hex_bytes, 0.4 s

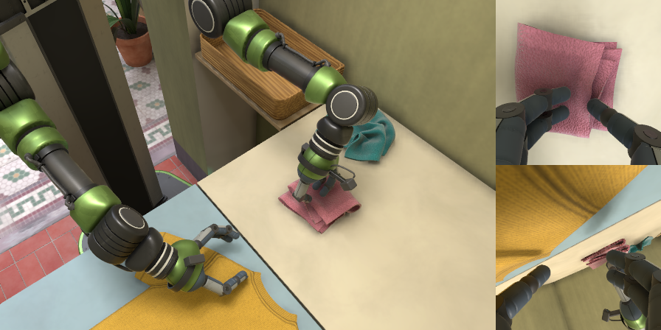R -28 731 333, 74 54 40, -28 -29 91, 60, tips 0 -39 146, 12 38 147, -12 38 147. L 142 725 478, 6 100 5, -78 8 -63, 18, tips 0 18 146, 12 -17 147, -12 -17 147. Base. Camera 776, 0 79 61, 100 0 0

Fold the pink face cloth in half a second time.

80080080080080080084A80080080080080080080080080080480989E81A810819C95800800800800800800800800800800800800
